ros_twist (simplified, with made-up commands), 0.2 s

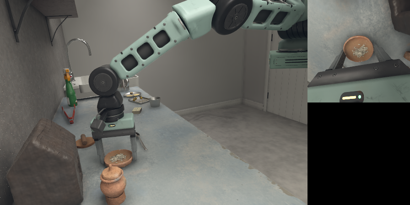R 683 370 15, 0 0 -100, 86 50 0, 81. Camera 334 765 316, 47 -84 -28, -88 -46 -9

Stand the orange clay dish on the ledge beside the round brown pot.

twist: {linear: {x: -0.018, y: 0.005, z: 0.050}, angular: {x: 0.00, y: 0.00, z: 0.00}}
gripper: {position: 0.076}
